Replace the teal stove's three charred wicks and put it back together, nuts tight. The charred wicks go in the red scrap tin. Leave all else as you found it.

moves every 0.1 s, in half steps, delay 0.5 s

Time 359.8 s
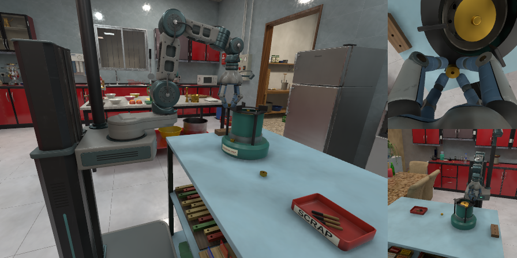C517 R541533478500600500430500429030t500476656i525500657m500525657r476500657e474453455

R500500500500386500500
R500500500500384500500
R501500498500384500500
R501500498500384500500
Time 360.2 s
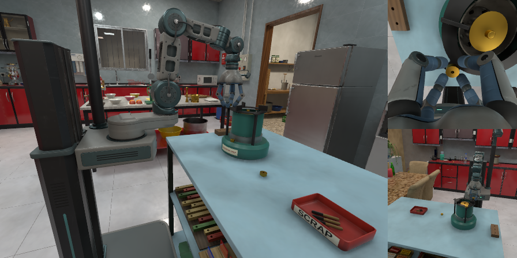C517 R541532478500600500477500403032t500475657i527500657m500526657r474500657e475453451

R500500500500386500500
R500500500500386500500
R500500500500384500500
R500500500500384500500
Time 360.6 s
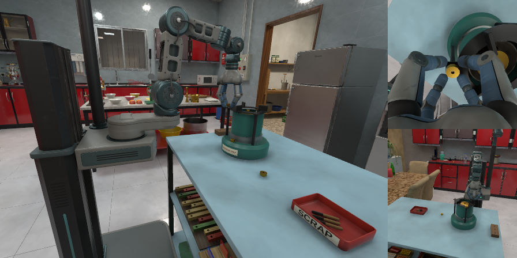C517 R541532478500600500556500417034t500474657i527500657m500527657r473500658e477453447

R500500500499386502500
R500500500499386502500
R500500500500384500500
R500500500500384500500
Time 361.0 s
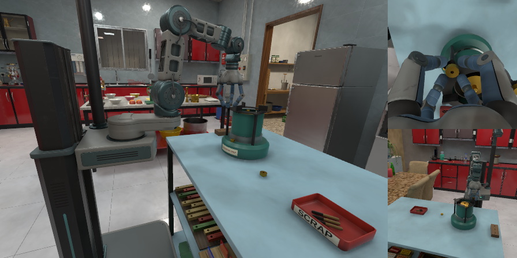C517 R541532478500600500599500485034t500473657i527500657m500527657r473500658e479453443

R500500500500386500500
R500500500500386500500
R500500500500384500500
R500500500500384500500
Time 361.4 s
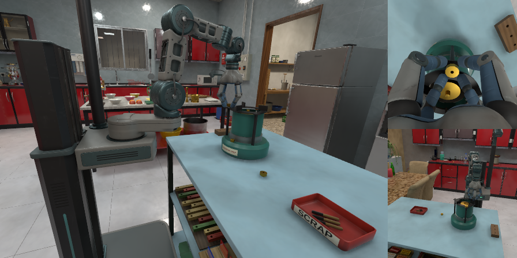C517 R541532478500600500578500562034t500473657i527500657m500527657r473500658e481454440

R500500500500384500500
R500500500500386500500
R500500500500386500500
R500500500500390500500
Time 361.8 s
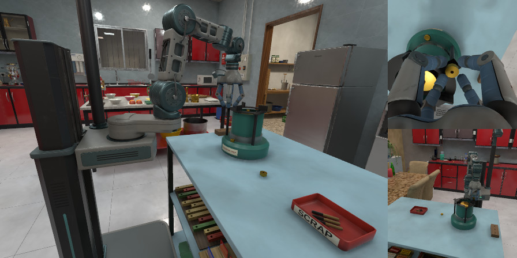C517 R541532478500600500507500600034t500473657i527500657m500527657r473500658e482454438

R500500500500398500500
R500500500502418501500t500505500i496500500m500496500r505500500
R500500500502444501500
R500500500500468500500t500505500i496500500r505500500
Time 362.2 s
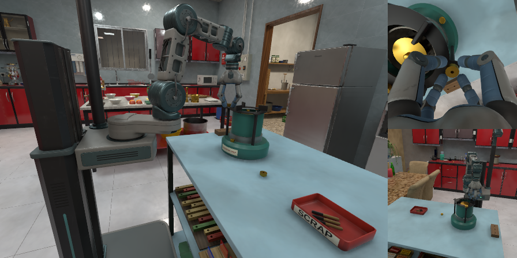C517 R541532478500600500431500573034t500473657i527500657m500527657r473500658e483454436

R500500500500486500500t500505500i496500500m500496500r505500500
Rt500505500i496500500m500496500r505500500
Rt500501500i496500501r505500500
R498500499t500502499i499500500m500499500r502500499
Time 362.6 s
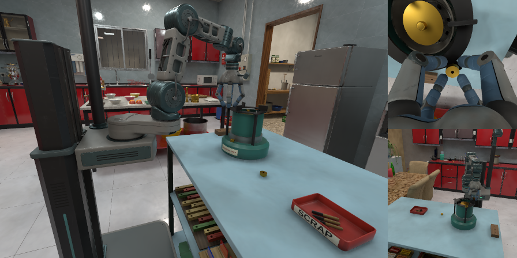C517 R541532478500600500401500515030t500476658i526500657m500525657r475500658e484455435

R498500499500504500500t500508496i491500495m500491496r510500495
R498500499500516500500t500515492i480500489m500481490r520500488
R499500497500532500500t500521488i471500482m500472483r530500481
R497498497500560500500
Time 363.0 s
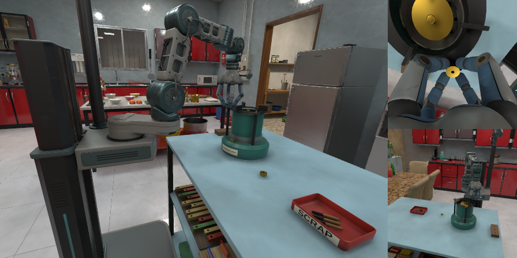C517 R541532478500600500400500505022t500480658i522500658m500522657r480500658e484455435

R496498498500584500500
R496498498500602500500i473500484e497500501
R498498499500612500500t500519490
R498498499500616500500
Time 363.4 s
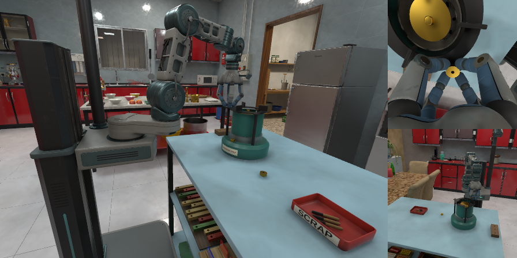C517 R541533478500600500401500516019t500482657i520500657m500520656r482500657e484455435

R498498499499618502500
R498498499499616502500
R498498499500616500500
R497498501500616500500
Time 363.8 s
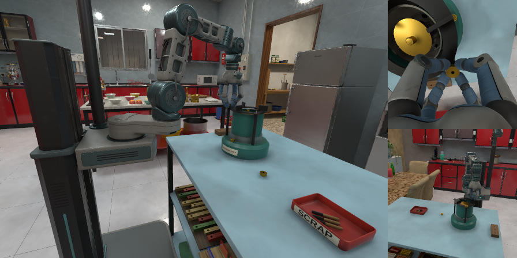C517 R541533478500600501433500575019t500482657i519500657m500520656r482500657e483455435

R497498501500616500500
R498498499500616500500
R498498499500616500500
R500498500500616500500
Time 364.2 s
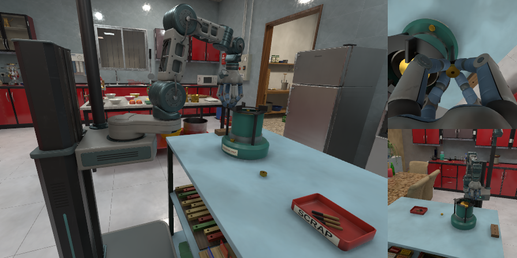C517 R541533478500600500510500599019t500482657i519500657m500520656r482500657e482454438

R500498500500616500500
R500496500500614500500
R500496500500614500500
R500498500500616500500
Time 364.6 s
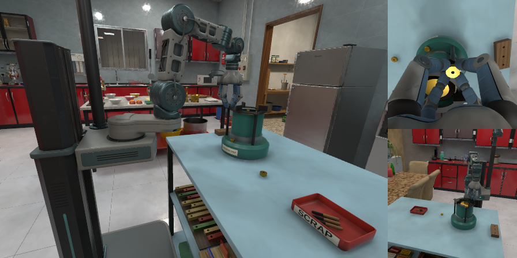C517 R541533478500600500580500560019t500482657i520500657m500520656r482500657e480454440

R500498500500616500500e493498510
R500496500500616500500
R500496500500616500500
R500496500501616498500
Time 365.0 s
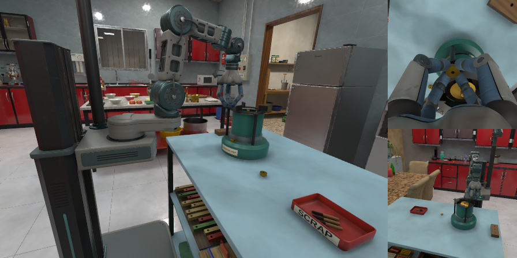C517 R541533478500600500598500482019t500482657i520500657m500520656r482500657e478453444

R500496500501614498500
R501496498500614500500
R501496498500614500500
R499496497498606499500
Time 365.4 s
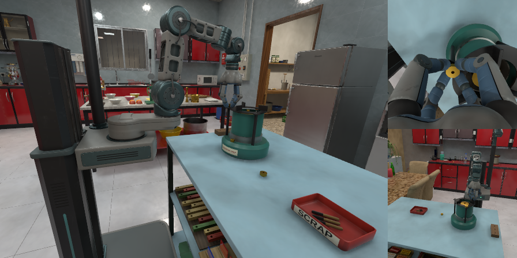C517 R541533478499600500553500415019t500482657i520500657m500520656r482500657e477453447

R499496497498594499500t500514493i479499489m500480489r522499488
R499496497500570500500t500505498i493500497m500493497r508500497
R499496497500544500500t500499500i501500500m500501500r499500500
R499496497500508500500t500497500i503500500m500503500r497500500
